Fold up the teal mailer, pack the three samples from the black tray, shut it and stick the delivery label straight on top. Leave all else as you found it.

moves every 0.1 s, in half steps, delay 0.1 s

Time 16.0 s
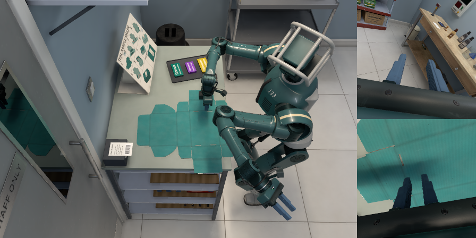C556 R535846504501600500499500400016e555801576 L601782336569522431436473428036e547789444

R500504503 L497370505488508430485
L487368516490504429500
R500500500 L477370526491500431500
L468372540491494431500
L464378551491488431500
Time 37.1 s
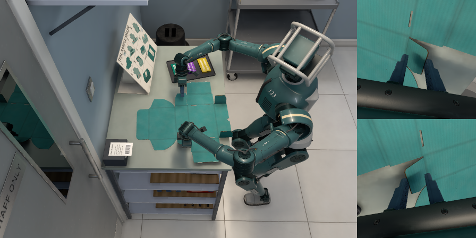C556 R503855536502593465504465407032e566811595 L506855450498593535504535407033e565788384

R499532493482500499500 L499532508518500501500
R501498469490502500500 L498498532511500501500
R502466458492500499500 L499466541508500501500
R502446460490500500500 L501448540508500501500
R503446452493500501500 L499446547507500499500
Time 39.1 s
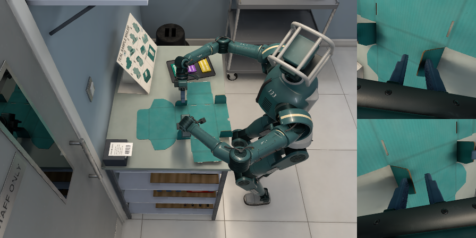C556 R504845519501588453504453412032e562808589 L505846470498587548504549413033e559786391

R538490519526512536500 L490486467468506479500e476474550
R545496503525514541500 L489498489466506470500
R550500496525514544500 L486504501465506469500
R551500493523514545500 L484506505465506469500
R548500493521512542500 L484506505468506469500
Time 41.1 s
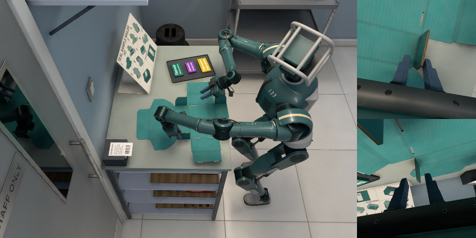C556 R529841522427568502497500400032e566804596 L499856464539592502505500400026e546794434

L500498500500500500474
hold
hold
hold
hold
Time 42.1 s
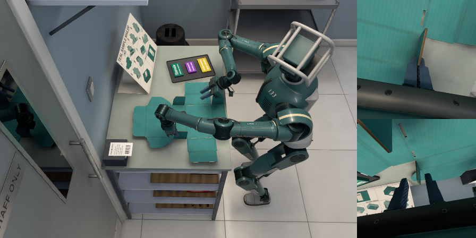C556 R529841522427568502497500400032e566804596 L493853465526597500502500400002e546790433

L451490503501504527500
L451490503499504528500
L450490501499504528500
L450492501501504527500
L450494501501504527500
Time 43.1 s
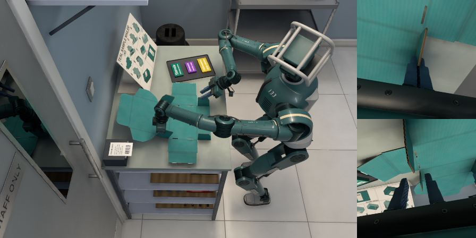C556 R529841522427568502497500400032e566804596 L474849465492600500497500400002e546787433

hold
hold
L497502500
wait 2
R500504500500500503497
R503522500500500513500
R506540501500502523494
R506540498500500523500
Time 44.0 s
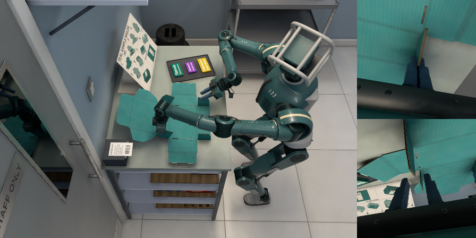C556 R529845522423563503497500400026e566806596 L474849465492600500497500400002e546787433

R507530492501498517500e482482481
R507524492500500513500e458408459
R506522498500500513474e450370430
R502516506502500509500e467402439
R499508508e490458475
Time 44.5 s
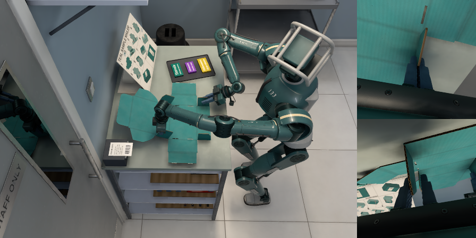C556 R530852521413550502497500400009e558790583 L474849465492600500497500400002e546788433

hold
hold
R496500501500500484500 L497498500501500507500e502482486
R489498499501500466500 L504496499501500514500
R486496498500500454500 L510494500501500517500
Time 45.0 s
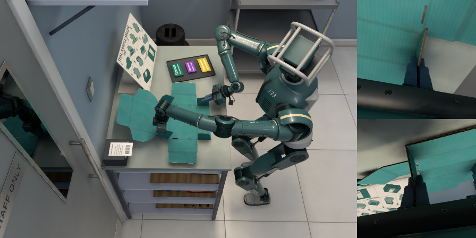C556 R529852522420559503497501400002e560784585 L474849465488599500497500400002e547784430

R487498500498500453500 L513496500501500517500
R487500500497500454500 L516496500501502517500
R488500501497500454500 L518496501502502516500
R487502500497502451500 L518496501501502514500
R486504501498502453500 L518496501501502514500
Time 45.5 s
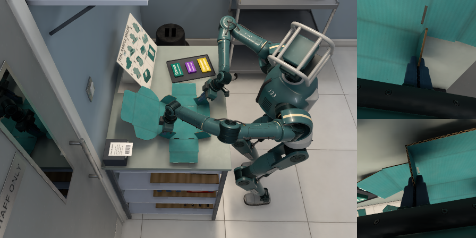C556 R526851522448586502497500400002e565777590 L478848464473596500497500400002e549778420

R487508500498502453500 L520496502501502514500
R487512500498502453500 L521498501503502513500
R487514500500502454500 L520498502503502513500
R488518501500502454500 L521498504503502513500
R490522500498502453500 L521498504501502512500e510492480
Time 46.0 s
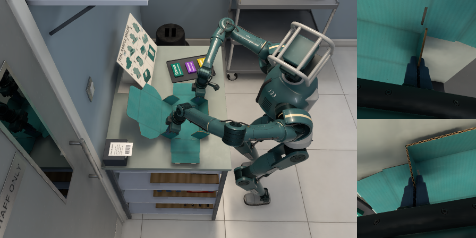C556 R523851522490599501497500400002e562778587 L483847464458591501497500400002e553771413

R490524500498502456500 L521498504501502512500e507500479
R490528500498500468500 L517500505502502509500e505502483
R486532501
R483538501500502500500
R483544501 L501502507
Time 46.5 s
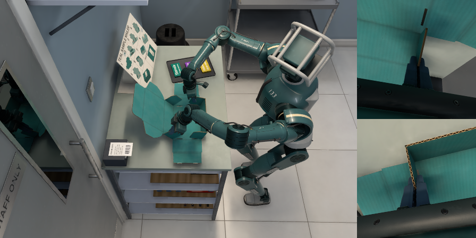C556 R519854522519598499497499400002e556785578 L486847464450587501498500400002e555770409

R486546501
R490546500
R494542499
R500532500
hold
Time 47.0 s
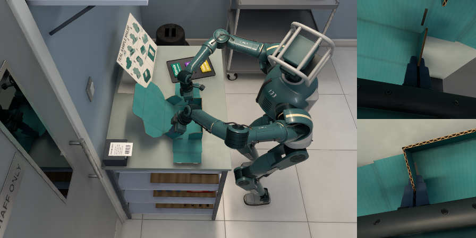C556 R516859522519598499497499400002e555788576 L486847464451587501497500400002e555770409

hold
hold
R504520502501498502500 L514500499501500517500e505506481
R503518500501496502500 L529500498502496534500e510510464
R503518500502496503500 L536500497502496542500e507526461
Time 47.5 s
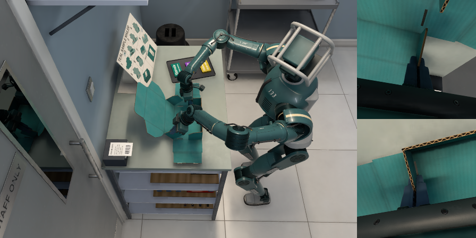C556 R516859522519598499498499400002e555788576 L489847463440580500499499400002e556771405

R504518502501496504500 L536502500502496542500e502534468
R502516503500494503500 L536506500502498542500
R502516503 L536506500502498542500
R500516503500496503500 L533508500499496541500
R500514503501494504500 L534512504500496538500e479524532
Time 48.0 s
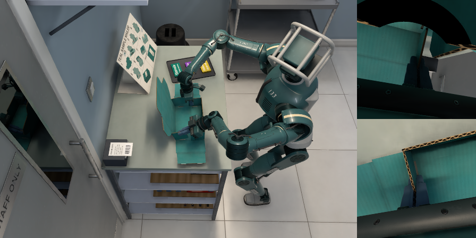C556 R516859522519598500503500400002e555788575 L499848462414551496504499400002e555780401

R500514503 L527514509501498530500e478480569
L516510508499502521500e483444595
R498514501 L507506505500504510500e494454566
L502506503
L502506503500502503500
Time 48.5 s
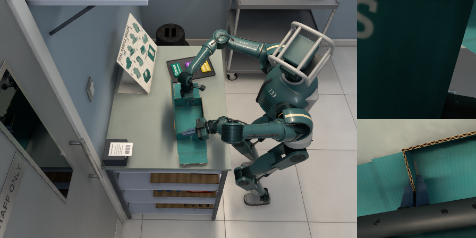C556 R516859522519598501505500400002e555788575 L502849462407536495505500400002e552772416

hold
L501506504
R498502501500500500500
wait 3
R500500500500500500500
hold
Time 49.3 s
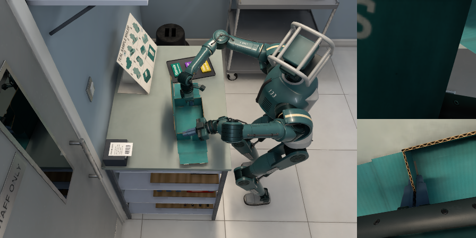C556 R516860522519598501505500400002e555788575 L503849462407537495505500400002e552772416

hold
hold
R497500500500500500522
hold
hold
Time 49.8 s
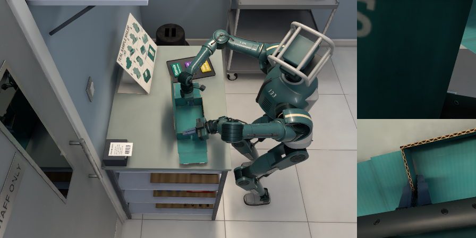C556 R516859522519598501505500400015e555788575 L503849463407537496504500400002e552772416

hold
hold
R498480501500502503500
R500446503
R499424506498500504500
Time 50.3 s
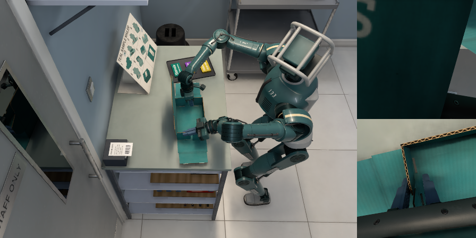C556 R516854522517598501504500400024e556786576 L503849463407537496504500400002e552772416

R500424510494500505500
R500440516487500510500
R500460523481500518496
R497480535475502520500
R493492549472504517492e552508579
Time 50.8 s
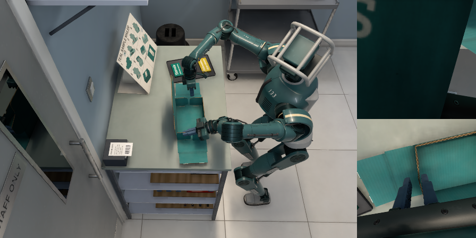C556 R516840526507599489505489401020e561780585 L503849463407537496504500400002e552772416

R488506563473504508500
R484514576474504503495
R480522584474506500500
R481524586474506500495
R483532585476506499500
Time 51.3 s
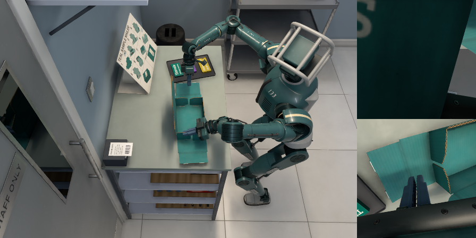C556 R512844548500593462501462407000e576789606 L503849463407537496504500400002e552772416

R483540582480506500500
R487554574487504500500
R494566566
R497556545e507514505
R498526520
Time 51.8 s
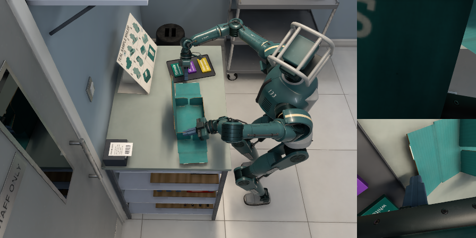C556 R509858566500588453498453412000e581798611 L503849463407537496504500400002e552772416

hold
hold
R502502499
R505510496
R509518495
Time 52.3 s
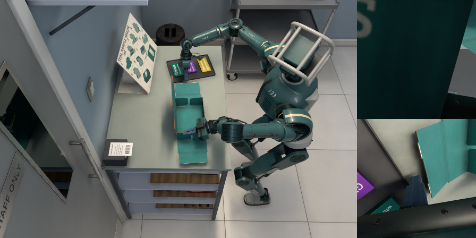C556 R510859567499588453498453412000e581798611 L503849463407537496504500400002e552772416

R511522494
R510522490
R507512474
R505496461
R502474450503500500500
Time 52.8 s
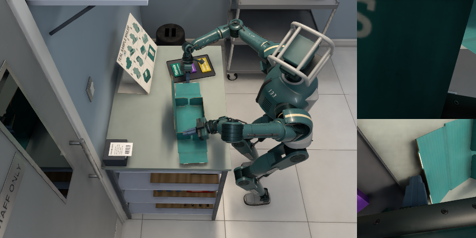C556 R512863562499588453498453412000e582799611 L503849463407537496504500400002e552772416

R501458443507500499500
R501452440510498500500
R501450446513496500500
R500450449516496500500
R502452448517496499500
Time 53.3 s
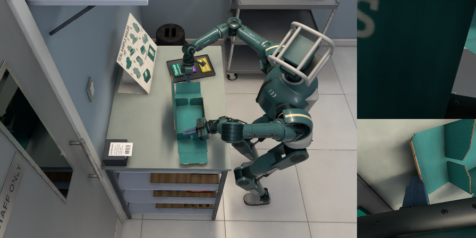C556 R512850548500593463500463407000e576792607 L503849463407537496505500400002e552772416

R501454443520496500500e463458460
R501458443523496500512e463450453
R500460442528496501500e461450444
R500466442530498499528
R499476444528498501500
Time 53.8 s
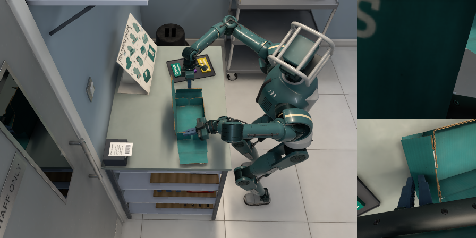C556 R513839534501599483503483402013e568782596 L503849463407537496505500400002e552772416

R502488450524498501526
R501498456521500501500
R500506462518500501523
R500516467514500502500
R502526473511500501515
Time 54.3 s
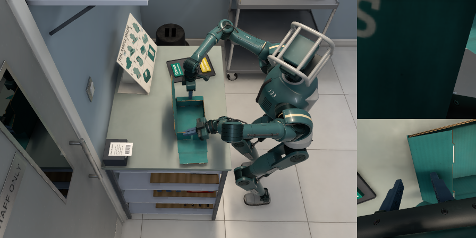C556 R513838521499600505504505400059e559775578 L503849463407537496504500400002e552772416

R500536480505500503500
R496544488502500509492
R492548496495498519500
R490548500492498529477
R488544504489500531500
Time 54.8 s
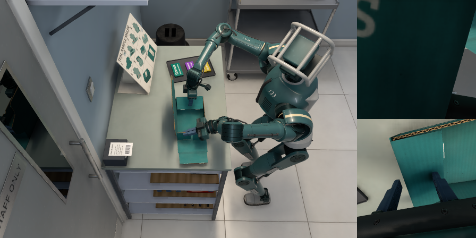C556 R512849519486599505504505400050e558779578 L503849463407537496504500400002e552772416

R488538504488500533477
R488532507492498532500e515504532
R489526509498498532490
R487524510506498531484
R487524516514500527500
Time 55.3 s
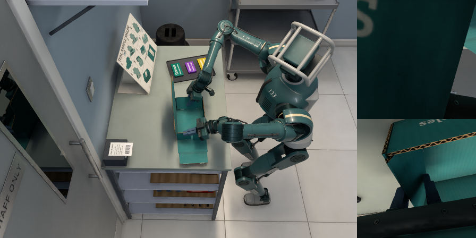C556 R510856521457590500504502400021e561780585 L503849463407537496505500400002e552772416

R489520511511500517500
hold
hold
hold
hold
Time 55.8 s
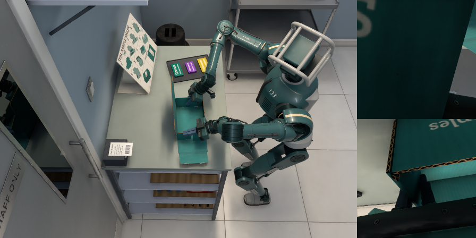C556 R509857522449586503504505400015e561781585 L503849463407537496505500400002e552772416

hold
hold
hold
hold
hold
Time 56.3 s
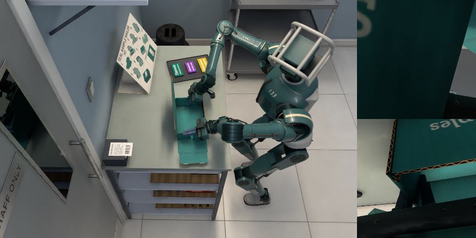C556 R508857522449586503504506400014e561781585 L503849463407537496505500400002e552772416

hold
hold
hold
R497510502502500499496
R498512504502500499504
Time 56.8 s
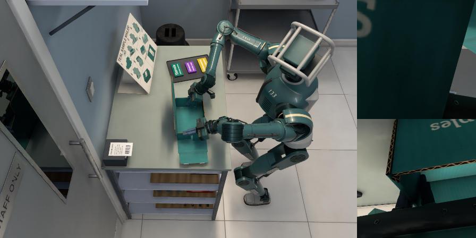C556 R508857522449586503504506400014e560781585 L503849463407537496505500400002e552772416

R498514504
R498516504
R498522504
R500530503506502498500
R500532503
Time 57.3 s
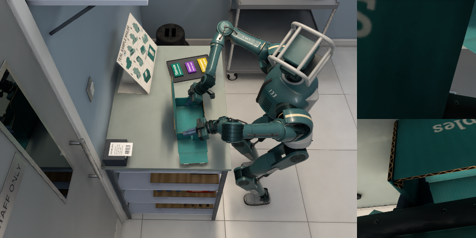C556 R508859522449586502504504400011e561782585 L503849463407537496505500400002e552772416

R500534503
R500536503
R498542501
R498540501
hold
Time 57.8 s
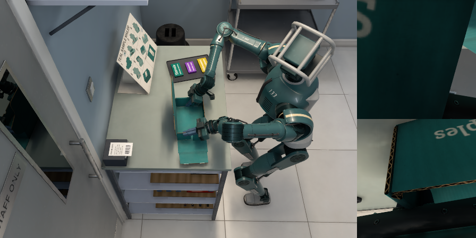C556 R509861522451587503503505400012e560783584 L503849463407537496505500400002e552772416

hold
R497530502 L495504504500500500500
R497526502 L494502502500500497500
R497520502 L492500503501500494500
R496516501 L492500503501500492511e504498486
Le503502485
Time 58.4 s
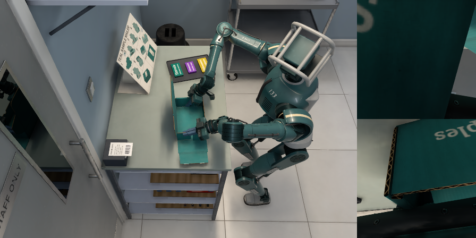C556 R509861522451587503503505400011e560783585 L503849463408538495505500400002e552772416

L496500501
hold
L497498500500500497500
L498488497499500486500e512488470
L500474497499500470500e524476450
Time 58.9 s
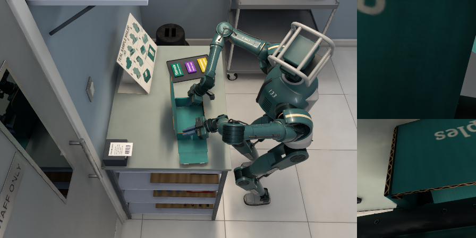C556 R509861522451587503503505400011e560783584 L502849463409541496505501400013e553771414

L503466498500502464500e532472447
L504466499502502463500e531476452
L506468498502502463500e526484459
L509474498502502463500e521490465
L512484496504502463500e519494470
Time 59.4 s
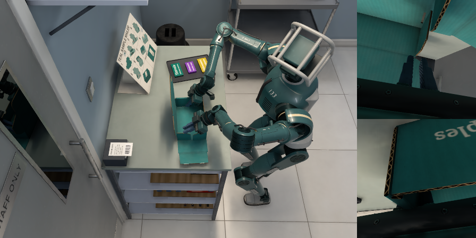C556 R509861522451587503503505400011e560783584 L504839463428569497504500400013e561765400

L514494492510504464500
L514500489514504466500
L517504489514502466500
L519508488511502466500
L516508485513504464500
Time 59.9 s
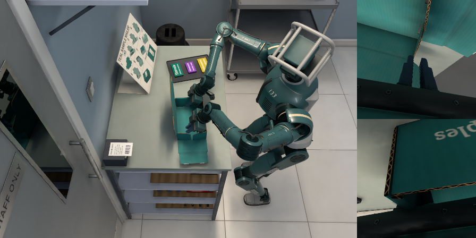C556 R509861522451587503503505400011e560783585 L508838461451587506502509400013e565766393

L517508476515504468500
L517510464518504471495
L515516438522506473500
L510522416526508475500
L509524404528508478500
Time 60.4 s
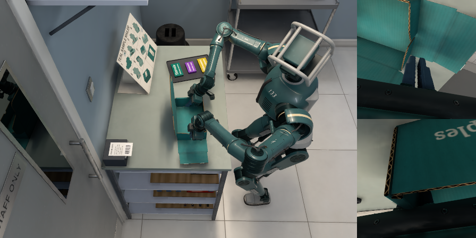C556 R509861522451587503503505400011e560783585 L514840449481595526503527404007e574777377

L509526404527508479494e552546446
L507536408524506481500e542538462
L504548415519506485500
L503566426509504493500
L502574438
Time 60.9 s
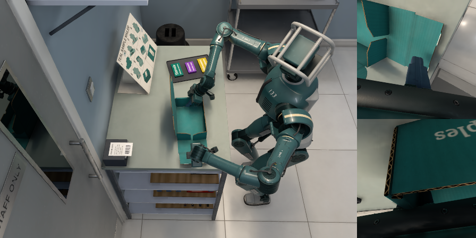C556 R509861522451587503504505400011e560783585 L516850425498588547503547412000e585789367

L500552464
L499518488
hold
L497502500
hold
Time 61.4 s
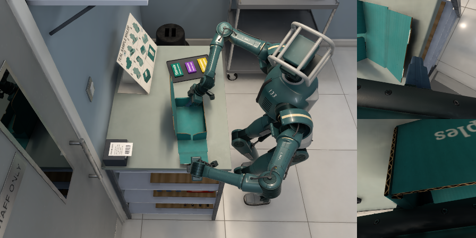C556 R509861522451587503504505400011e560783585 L517858418498588547503547412000e585791366

L498512504
L500520510
L501524512502498499500
L501522512
L499512524
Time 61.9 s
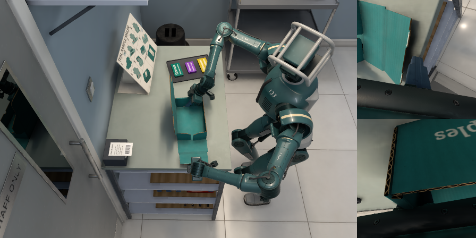C556 R509861522451587503504505400011e560783585 L517863421498588547504548412000e584792367

L497498541497500500500
L497476551494500499500e477480516
L498460555494500499500e476470519
R497516500 L496454559490500500500
L496452554487500500500
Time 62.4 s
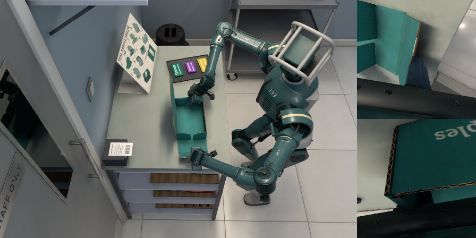C556 R509861522451587503504505400011e560783585 L517857432498590543504543410000e580789370

L495450552486500498500
L496452554483500498500
L498456555479500499500
L498458555477502500512
L497462558473502498500e458446569
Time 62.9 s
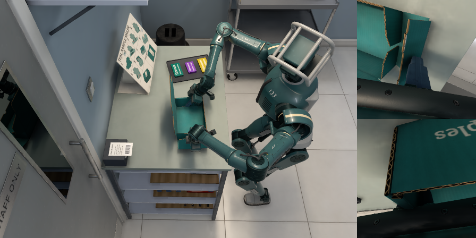C556 R509861522451587503504505400011e560783585 L516843447499597526504526403000e570776382

L496466559470500498528e456444580
L496478554472500499500
L497488548476500499527
L496500544480500498500
L497508541483500498525
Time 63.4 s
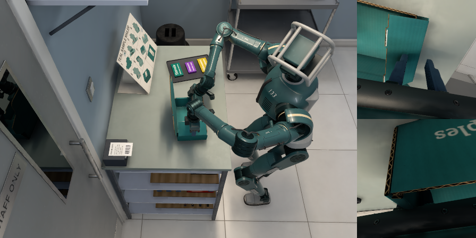C556 R509861522451587503504505400011e560783585 L516837461500600501504501400043e559766402

L496516531484500500500
L496526524488500501516
L496536518494500505500
L496544511497500510492
L491550505503502520500e500502497
